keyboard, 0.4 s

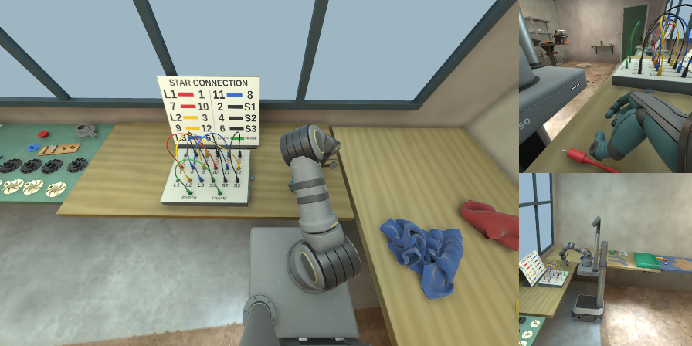R 164 628 307, -1 69 -73, -100 0 1, 16, tips 14 19 90, 14 59 91, 6 36 62. Base. Head 0 57. Camera 663, 0 84 54, 100 0 0

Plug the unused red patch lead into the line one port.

> d33 f15 s12 i1 q2
